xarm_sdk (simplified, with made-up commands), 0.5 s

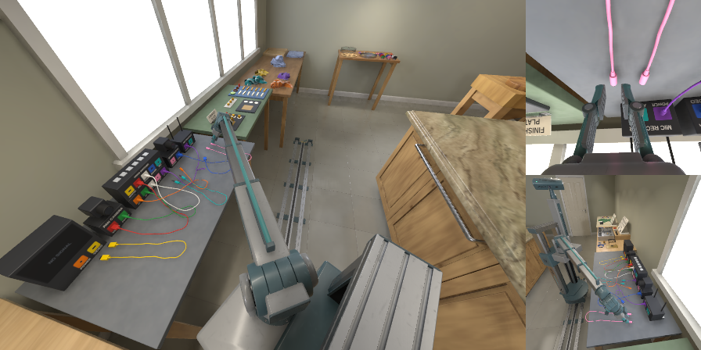R 967 -472 54, 48 13 -87, -27 96 0, 23. Base. Camera 7 109 805, 45 -52 -73, -76 -65 0
arm.set_servo_cartesian([967.1, -472.4, 54.2, -179.8, 29.8, -163.9])
arm.set_gripper_position(201)
base.move(0.0, 0.0, 0.0)

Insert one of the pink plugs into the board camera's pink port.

arm.set_servo_cartesian([985.9, -467.9, 19.4, -179.7, 29.7, -164.1])
